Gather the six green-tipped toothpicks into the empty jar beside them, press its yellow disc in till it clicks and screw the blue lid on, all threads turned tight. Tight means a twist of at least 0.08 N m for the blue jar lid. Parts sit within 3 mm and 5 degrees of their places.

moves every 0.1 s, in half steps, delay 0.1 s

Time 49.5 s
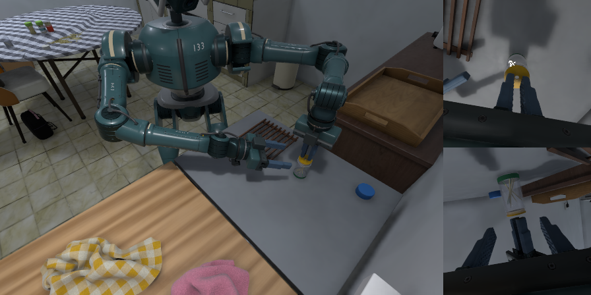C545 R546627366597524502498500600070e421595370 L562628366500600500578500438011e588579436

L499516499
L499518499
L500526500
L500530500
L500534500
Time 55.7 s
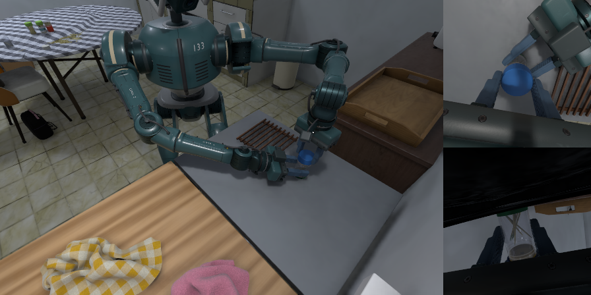C545 R564640366597524503497500600041e440611383 L562627365500600500441500581047e587578436

L500518500
L500516500
hold
L499508499
hold
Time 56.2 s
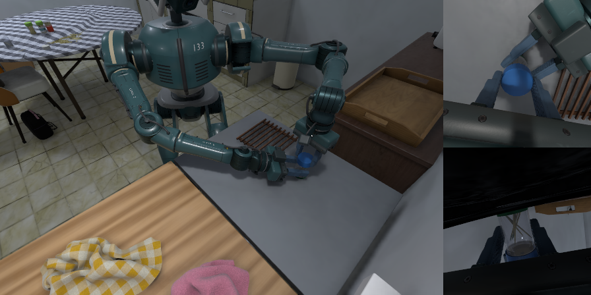C545 R564640366597524502498500600041e440611383 L562630365500600500441500581047e587578436

hold
L500508500500532500500
L500508500500566500500
L500508500500592500500
L499508499501610499500
L499508499501614499500
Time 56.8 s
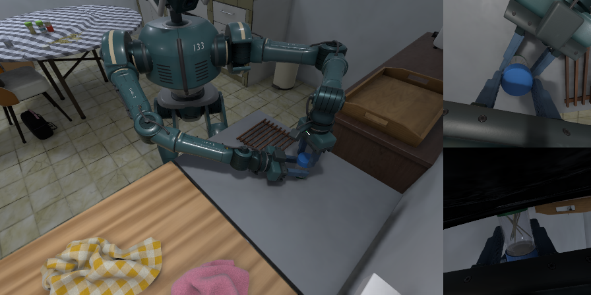C545 R564640366597524502498500600041e440611383 L562630365500600500491500600047e588579436

L500508500500616500500e500500500
L500508500501618501500e500498500
L500508500501620501500e500500500
L499506499501616499500e500502500
L500506500500618500500
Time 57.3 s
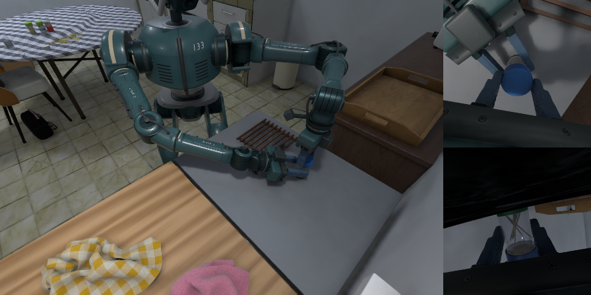C545 R564640366597524502498500600041e440611383 L562630365500600500584500554047e588579436

L499506499500618500500
L500506500500618500500
L499506499501618499500
L500506497501618499500e499496499
L500506497500620500500
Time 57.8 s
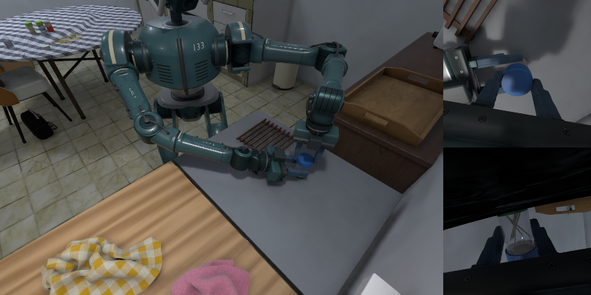C545 R564640366597524502498500600041e439611383 L562630365500600500587500450047e587579436

L499504499500618500500
L499504499500616500500
L499504499500618500500
L499504499500618500500
L499504499500618500500e499494499
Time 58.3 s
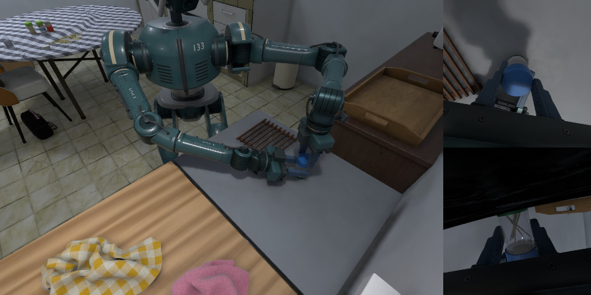C545 R564640366597524502498500600041e439611383 L562630365500600500494500400047e588580436

L499504499500616500500
L499502499500616500500
L499502499500618500500
L499502499500616500500
L499502499500602500500
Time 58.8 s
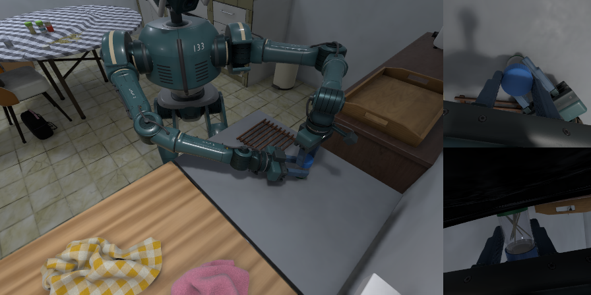C545 R564640366597524502498500600041e439611383 L562630365500600500409500459047e588580436

L499502499500580500500
L499502499500546500500
L499502499500516500510
L499502499500504500509
hold
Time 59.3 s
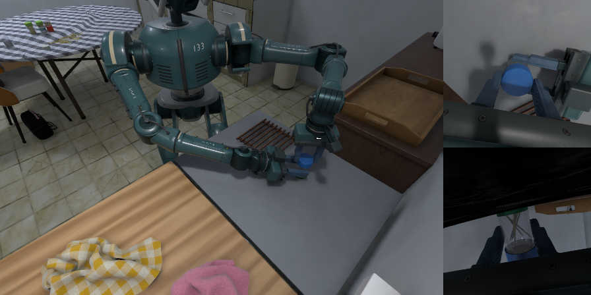C545 R564640366597524503497500600041e440611383 L562631365500600500400500507055e587580436

hold
hold
hold
L500500500500468500500e500494500
L500500500500434500500
L500498500500412500500
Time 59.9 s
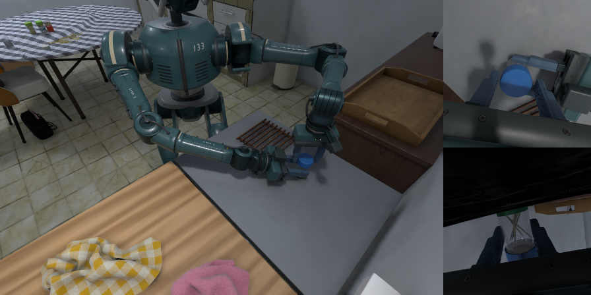C545 R564640366597524503497500600041e440611383 L562631365500600500400500490056e587580436

L501500501500396500500
L501500501499388499500
L500500500499386499500e500494503
L500500500500386500500
L500498500499388501500
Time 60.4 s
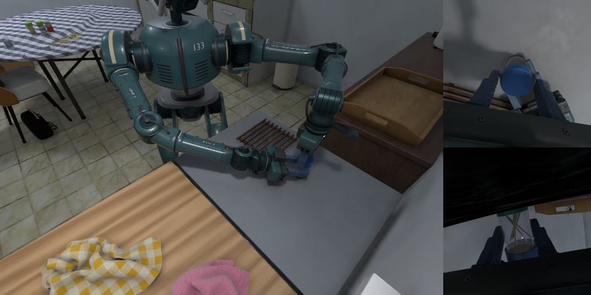C545 R564640366597524503497500600041e440611383 L562631365501600500454500411056e587579436

L500500500499388501500
L500500500500388500500
L500500500500386500500
L500500500499386499500e500496500
L500500500499388499500
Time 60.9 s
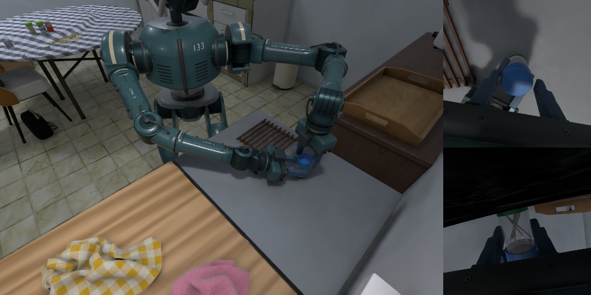C545 R564640366597524503497500600041e440611383 L562631365500600500556500417056e588580436

L499498499500388500500
L500500500499388501500
L500500500500388500500e500494503
L500500500500388500500
L499498499499388499500
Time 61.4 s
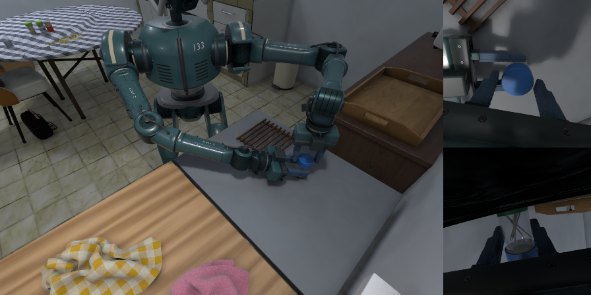C545 R564640366597524503497500600041e440611383 L562631365500600500600500509056e587579436

L500500500499386499500
L500500500500390500500
L500500500500404500500
L500500500500422500500
L500500500500456500500e500496500
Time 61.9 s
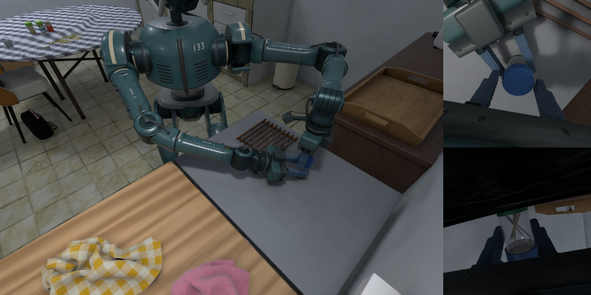C545 R564640366597524503497500600041e440611383 L562630365500600500548500588056e587580436

L500500500500486500486
hold
hold
hold
L499502499499506501500
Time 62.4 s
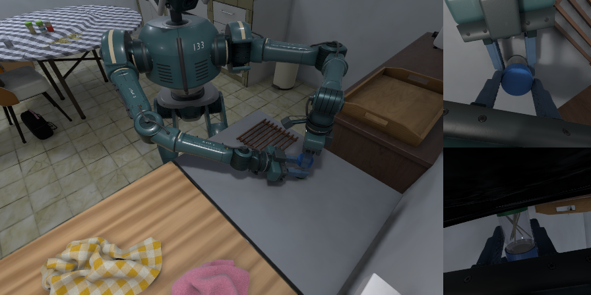C545 R564640366597524502498500600041e440611383 L562630365500600501536499593047e587579436

L499502499499532501500
L500502500500562500500
R501500501500500500500 L500502500500588500500
L500502500500604500500
L499502499500612500500e500494503
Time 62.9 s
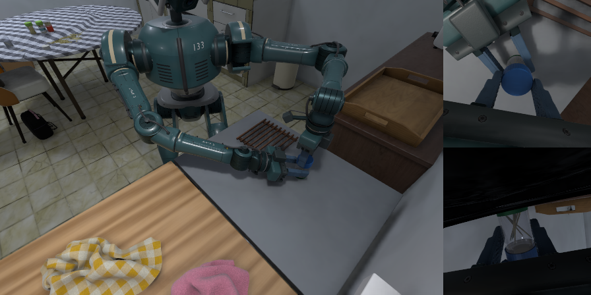C545 R564640366597524502498500600041e440611383 L562630365500600500578500563047e587580436

L499502499500614500500
L499502499501612501500
L499502499501614501500
L499502499500614500500
L499502499500612500500
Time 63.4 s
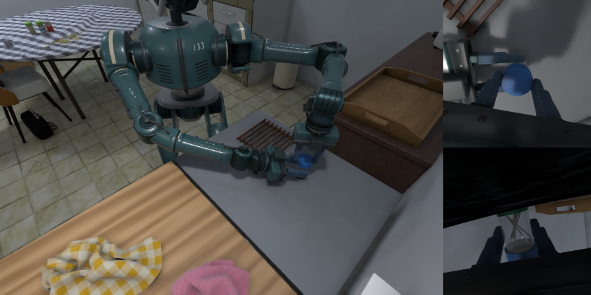C545 R564640366597524502498500600041e439611383 L562631365501600500592500462047e587580436

L500502500501612501500
L500502500501612501500e499494499
L499502499500614500500
L499502499500612500500
L499502499501614501500
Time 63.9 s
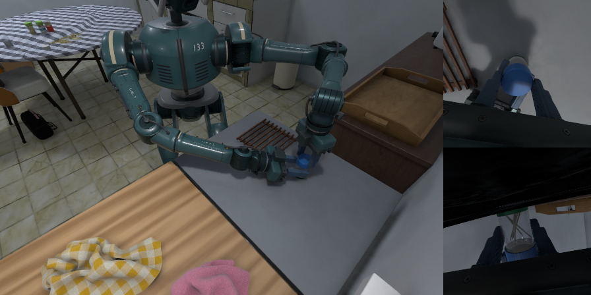C545 R564640366597524502498500600041e439611383 L562631365501600500511500401047e587579436

L499502499501614501500
L499502499501612501500
L499502499501614501500
L500502500500612500500e500498500
L500502500500610500500
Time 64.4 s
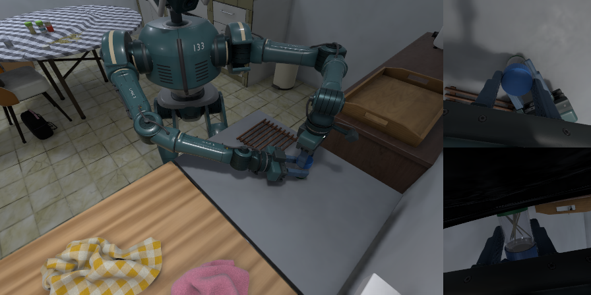C545 R564640366597524502498500600041e439611383 L562631365500600500418500443047e588580436

L499502499501596499500
L499502499501578499500
R500500503 L499502499500546500500
hold
L499502501500504500500
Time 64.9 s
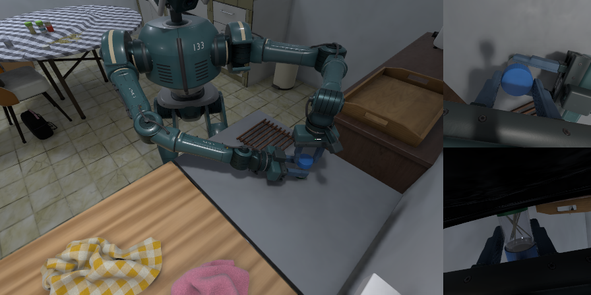C545 R564640366597524501499500600041e439611383 L562631365500600500400500506048e587580436

hold
R501500501500498500525 L500500500500502500518
hold
L500500500
R499500499
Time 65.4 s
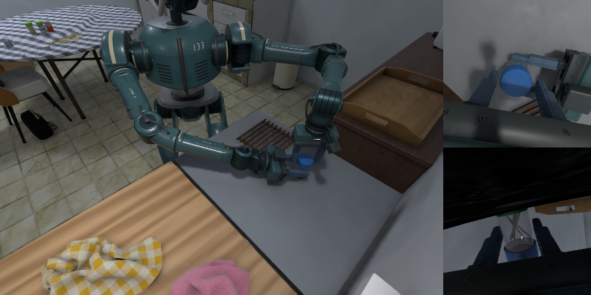C545 R564640366597524502498500600057e440611383 L562631365501600500400501507066e587580436

hold
hold
R496498499 L500496500
R470490499 L500474500
R441480497 L500444500
